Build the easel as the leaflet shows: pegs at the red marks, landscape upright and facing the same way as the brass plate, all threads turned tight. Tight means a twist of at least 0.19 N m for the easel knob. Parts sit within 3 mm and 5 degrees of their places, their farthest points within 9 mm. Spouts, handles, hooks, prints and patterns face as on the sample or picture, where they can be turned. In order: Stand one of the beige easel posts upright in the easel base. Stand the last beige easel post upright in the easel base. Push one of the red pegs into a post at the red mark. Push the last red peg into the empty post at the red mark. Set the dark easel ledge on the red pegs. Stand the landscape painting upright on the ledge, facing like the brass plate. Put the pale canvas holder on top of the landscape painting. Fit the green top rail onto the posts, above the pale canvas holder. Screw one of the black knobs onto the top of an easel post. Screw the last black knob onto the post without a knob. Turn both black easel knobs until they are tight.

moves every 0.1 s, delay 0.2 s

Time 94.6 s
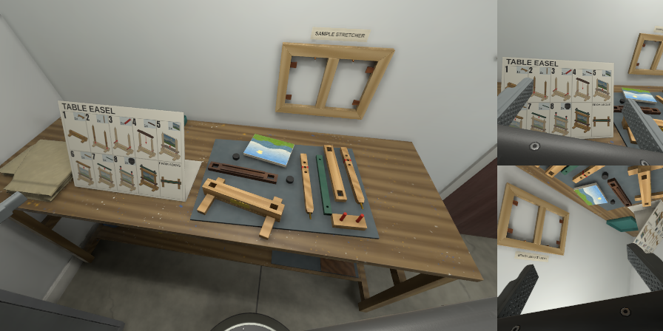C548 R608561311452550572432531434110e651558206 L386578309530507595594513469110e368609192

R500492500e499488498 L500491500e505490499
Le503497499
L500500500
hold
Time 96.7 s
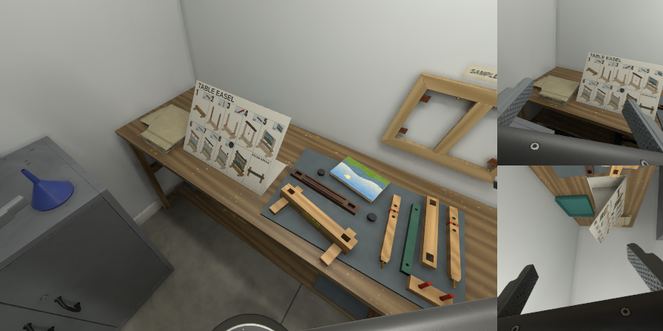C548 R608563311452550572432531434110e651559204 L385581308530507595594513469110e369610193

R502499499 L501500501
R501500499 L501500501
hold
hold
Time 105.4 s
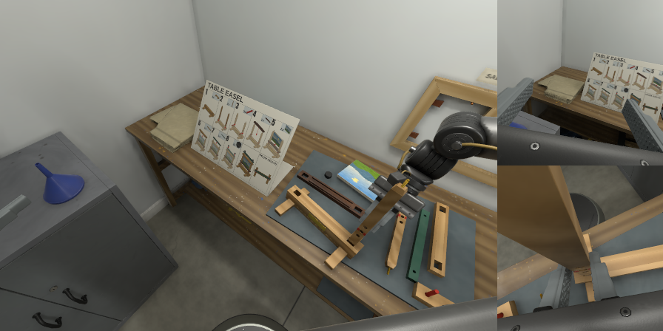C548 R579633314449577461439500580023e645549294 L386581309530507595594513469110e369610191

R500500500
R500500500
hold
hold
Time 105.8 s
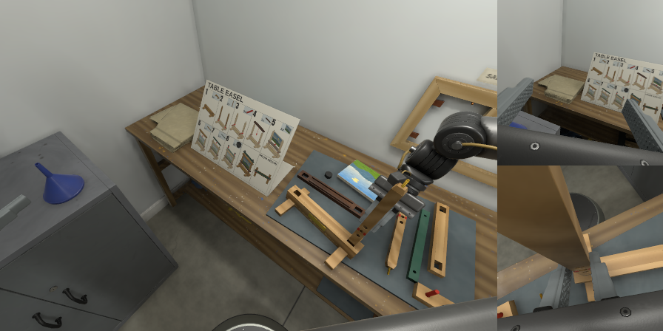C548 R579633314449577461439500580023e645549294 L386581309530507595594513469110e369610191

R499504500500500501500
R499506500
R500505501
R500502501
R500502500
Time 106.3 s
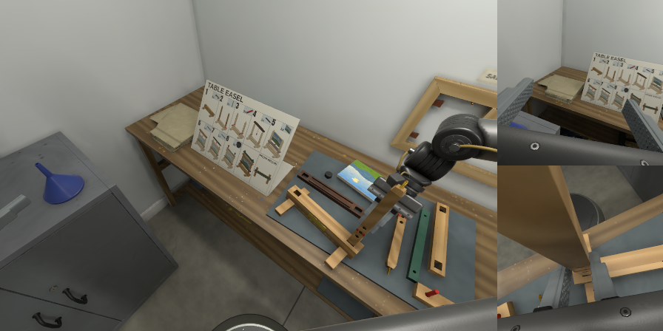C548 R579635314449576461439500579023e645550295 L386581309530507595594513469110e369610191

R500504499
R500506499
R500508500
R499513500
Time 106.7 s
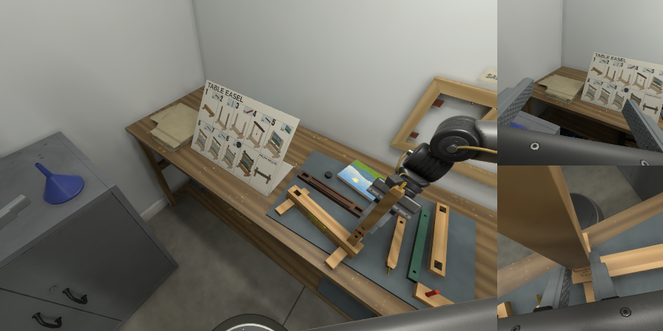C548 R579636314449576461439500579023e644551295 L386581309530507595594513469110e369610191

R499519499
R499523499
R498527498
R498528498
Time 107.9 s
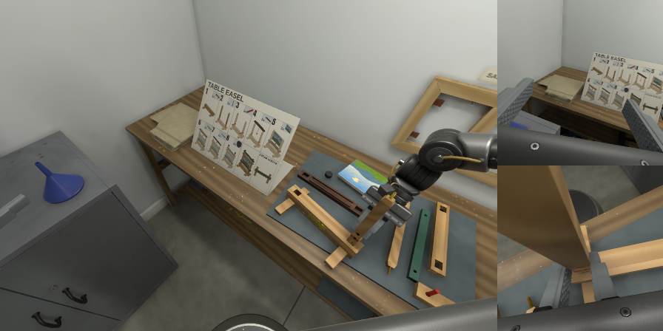C548 R579645314449576461439500579023e643555297 L386580309530507595594513469110e369610191

hold
hold
R500500501
R500501501500499501517
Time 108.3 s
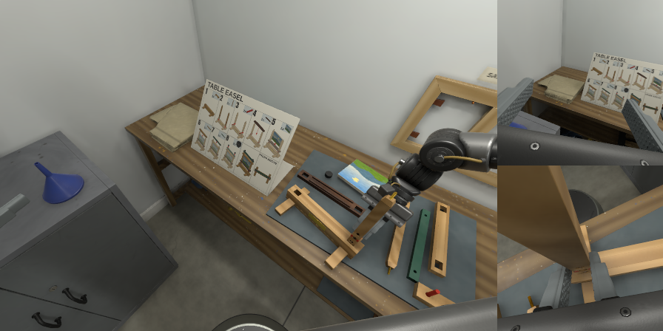C548 R579645314449577461439500580023e643555297 L386580309530507595594513469110e369610191

R500501500
R500501499500500500500
hold
R501499501
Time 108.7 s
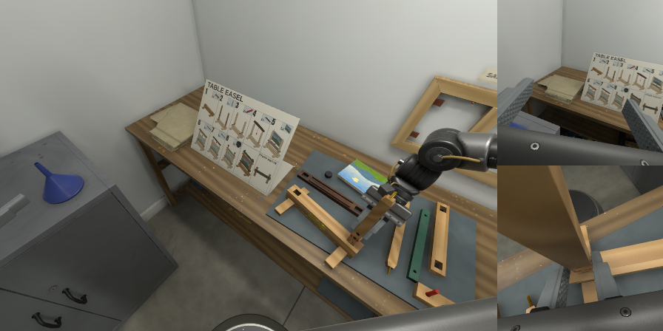C548 R579645315449576461439500579040e643555298 L386580309530507595594513469110e369610191

R506490505
R512483509
R516483511504500498500
R518488511508499495500
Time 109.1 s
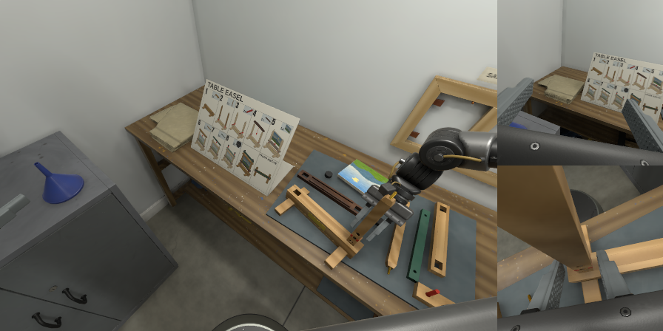C548 R580643315449576461439500579040e643554297 L386580309530507595594513469110e369610191

R521496510512498492500
R523503510514498491500
R523508509515498490500
R523510508516497489500
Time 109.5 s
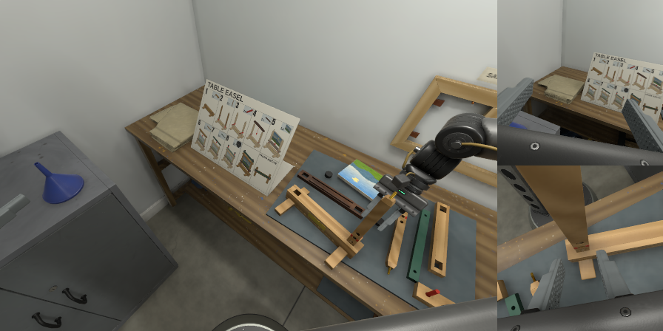C548 R589639320456585471437494578040e647551291 L386580309530507595594513469110e369610191

R523512507516497488500
R522513507516497488500
R521514506515497488500
R521514505515497488500
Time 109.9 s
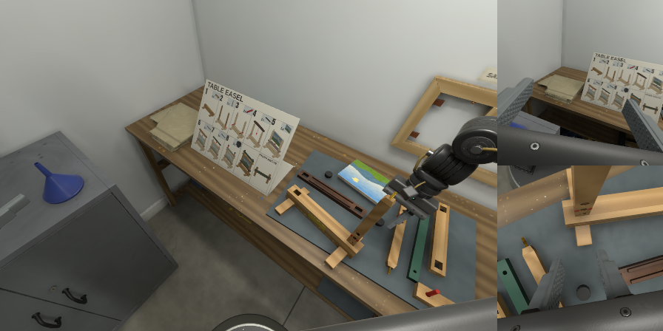C548 R598643324471595490433487573040e650552284 L386580309530507595594513469110e369610191

R521514505514498487500
R521514506514498487500
R522514505514498486500
R522513505514497486500
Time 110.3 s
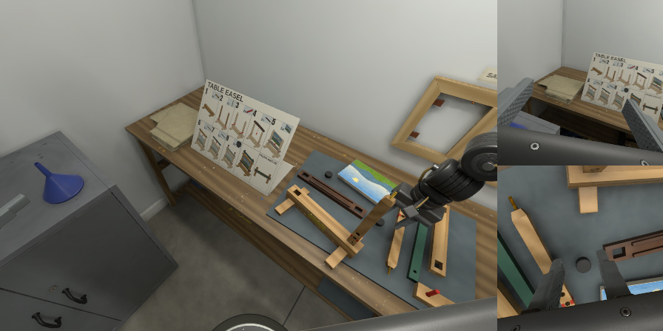C548 R606649326487599508428485568040e652553280 L386580309530507595594513469110e369610191

R521512506513497486500
R521512507513498486500
R521512508513498485500
R521511508513498485500
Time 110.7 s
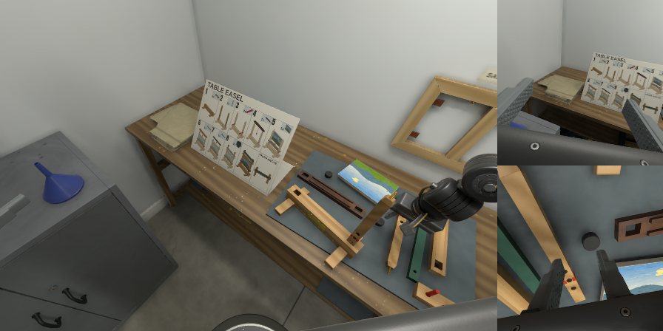C548 R616654328506596527423487562040e653556277 L386580309530507595594513469110e369610191

R520511508512498485500
R520510507511499485500
R516507506509499488500e499510499
R512505505506499491500e501509497
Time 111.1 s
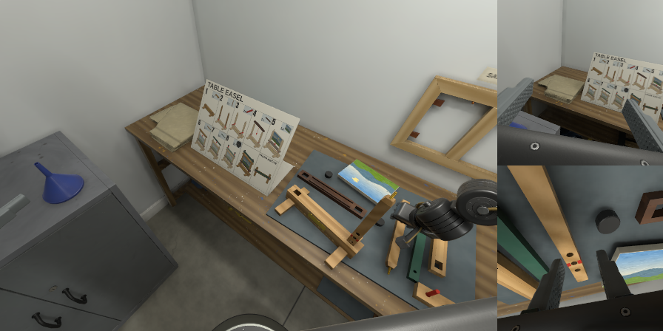C548 R626660332528584546418495558040e653560277 L386580309530507595594513469110e369610191

R507503502504500495500e501506497
R502501501502500498500e501503498
Re501501499
hold
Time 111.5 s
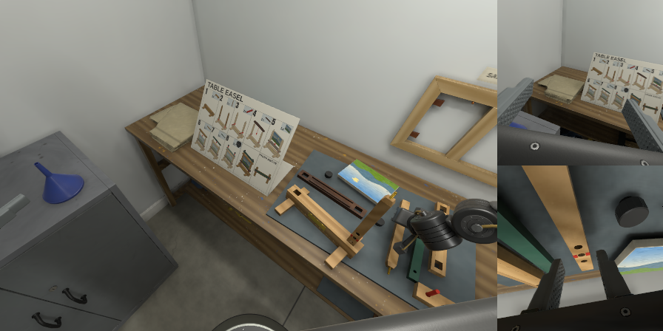C548 R630662333537577553418500557040e653563276 L386580309530507595594513469110e369610191

hold
R501507502
R502515504
R502518505
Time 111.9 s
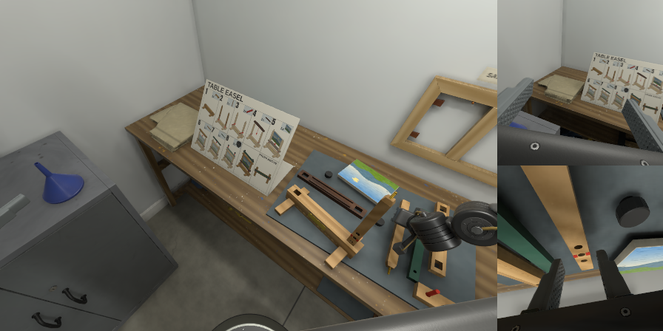C548 R630662334537576553418500557040e653563276 L386580309530507595594513469110e369610191

R502516504
R502509502e498507501
hold
R500500500500500501500
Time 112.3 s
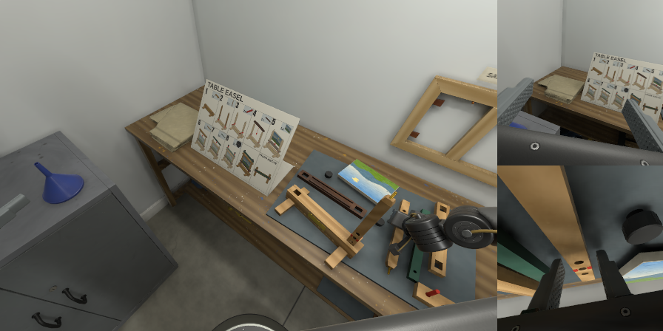C548 R631669335537577553418500557040e651567279 L386580309530507595594513469110e369610191

R499500500500500501460
hold
hold
hold
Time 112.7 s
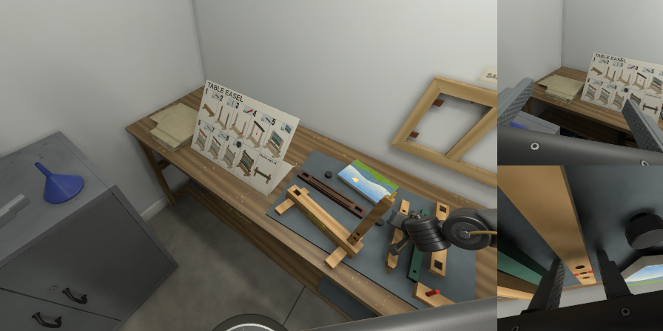C548 R631669336536577553418500557037e651567279 L386580309530507595594513469110e369610191

hold
hold
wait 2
R500488500
R499477502499500502500
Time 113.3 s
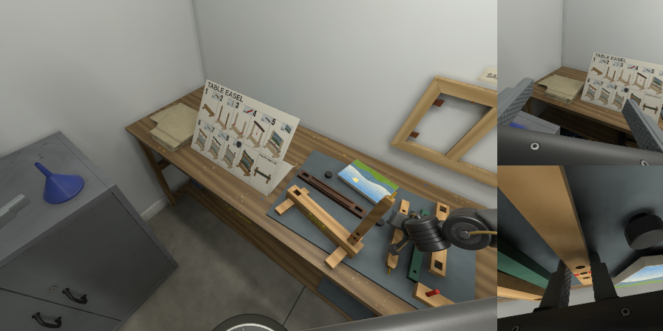C548 R631670336536577553418500557023e651567279 L386580309530507595594513469110e369610191

R496473507497500507500
R492473511494499513500
R489473514492500516500
R487473516491500517500
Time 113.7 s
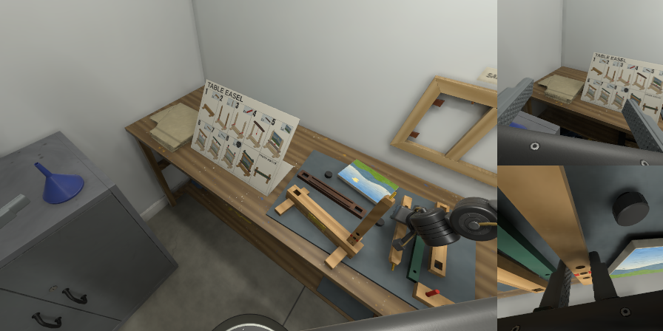C548 R630661338530581551418495557023e654561274 L386580309530507595594513469110e369610191

R484473517490500517500
R481473517489501516500
R477474518489501516500
R473477519489501516500
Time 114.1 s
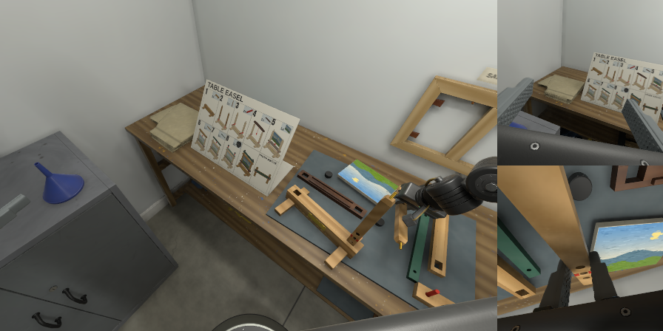C548 R624649344508592539420483558023e654557276 L386580309530507595594513469110e369610191

R468480518488501516500
R465483517487501515500
R462487514487501514500e482494535 Le500500499
R459490512487501514500e481494535
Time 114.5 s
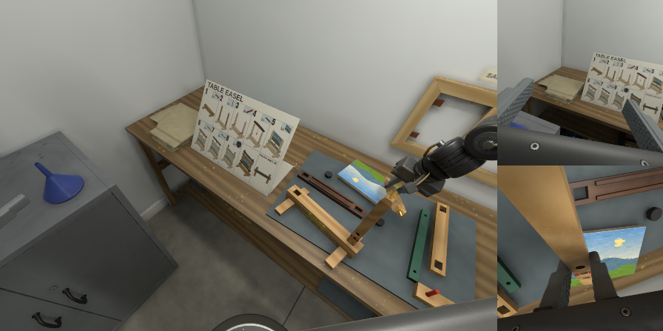C548 R611640352487596523427475563023e649555287 L386580309530507595594513469110e369610191

R456492509486501513500
R456494506485501512500
R454495502485501512500
R454495500485501512500
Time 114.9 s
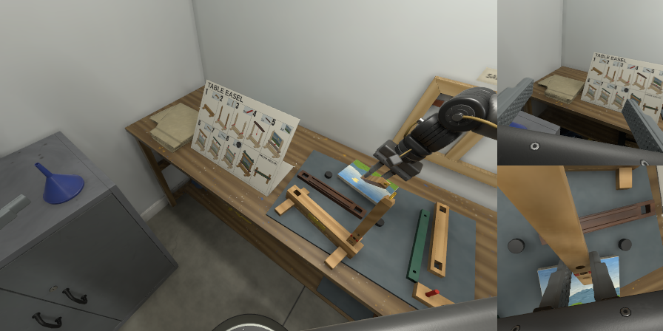C548 R594636357468595503433475570023e639554302 L386581309530507595594513469110e369610191

R453495499484501511500
R453495498483500510500
R452495499483500509500
R452497500483500509500e462502531
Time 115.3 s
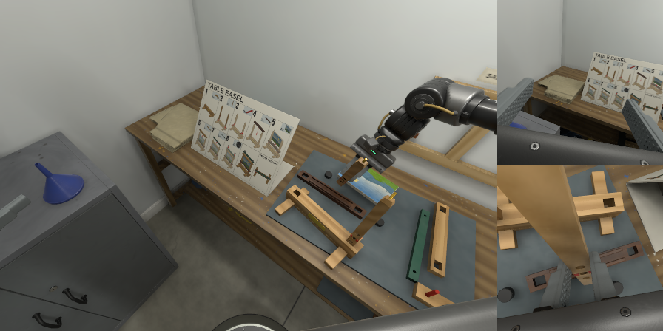C548 R576634357454588485437480575023e631556312 L386581309530507595594513469110e369610191

R453499502483500508500e456501531
R456499504484500507500e452503530
R464500505487500506500e455503524
R474502504490499504500e461501517
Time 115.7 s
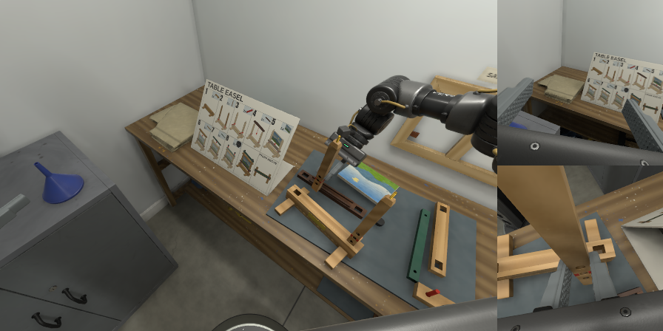C548 R553632357442572462439493579023e609558328 L386580309530507595594513469110e369610191

R487502502
R496500500498500501500
hold
R501500500500500500500
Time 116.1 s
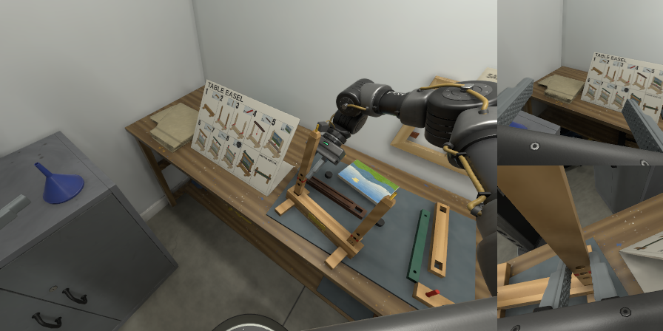C548 R544633358440565453439500579023e599558333 L386581309530507595594513469110e369610191

hold
R500500500
R501502500
R502505500
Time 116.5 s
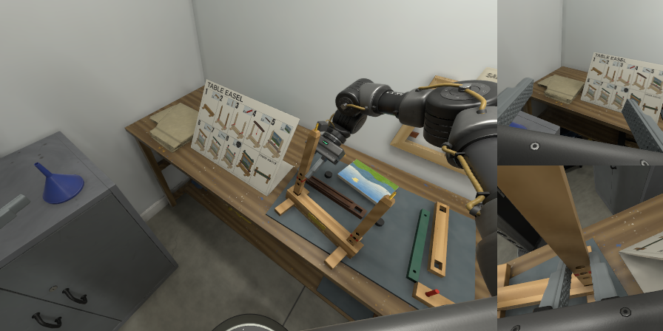C548 R544633359439564453439500579023e598558333 L386580309530507595594513469110e369610191

hold
R500502500
R500502500
R500504499
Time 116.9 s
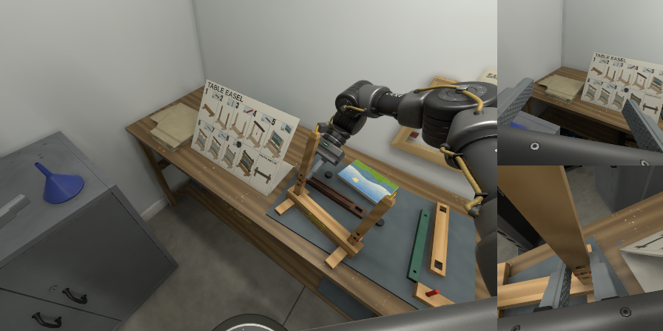C548 R544635359439564453439500579023e597559333 L386580309530507595594513469110e369610191

R500505499
R500509499
R499515499
R499522499
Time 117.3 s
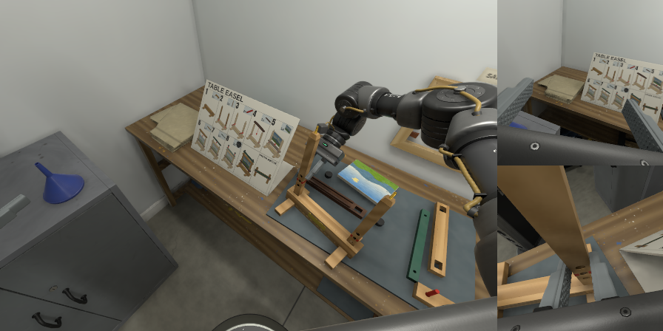C548 R545635359439564453439500579023e597560333 L386580309530507595594513469110e369610191

R499529498
R499527499
R499529498
R498528498
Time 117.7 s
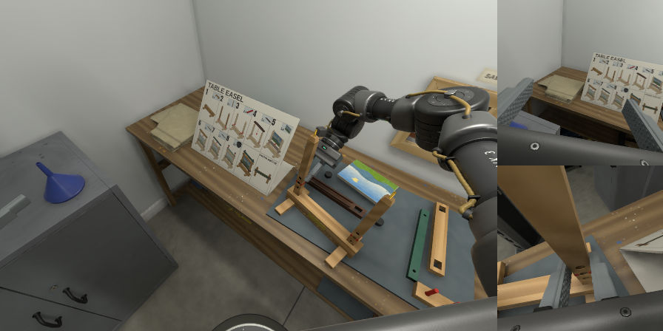C548 R544639360438563453439499579023e595563335 L386581309530507595594513469110e369610192

R498523498
R499516498
R500508499500500499500
R501503500
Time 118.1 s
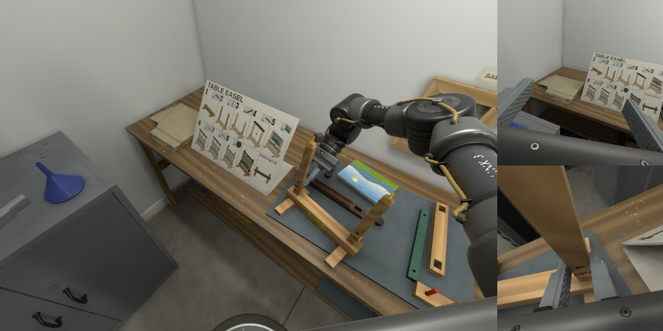C548 R544644360439564453439500579023e593566335 L386581309530507595594513469110e369610192

R502502500
hold
R501502500
hold
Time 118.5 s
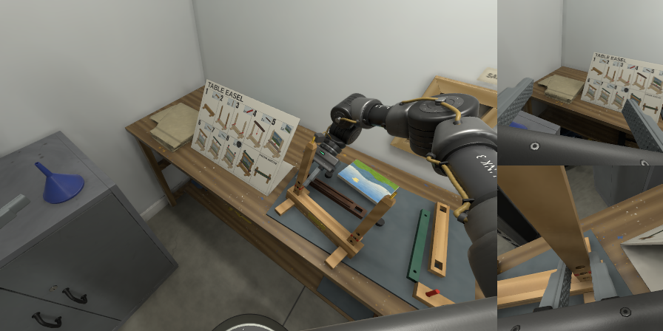C548 R544644359439564453439500579023e594565334 L386580309530507595594513469110e369610191

hold
R500505499
R499508499
R499512498
R498514498
R498515497
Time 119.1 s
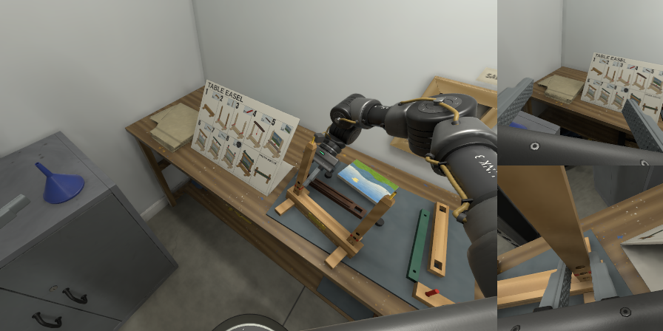C548 R544644359439564453439500579023e593566335 L386580309530507595594513469110e369610192

hold
R500511499
R500507499
R501504500
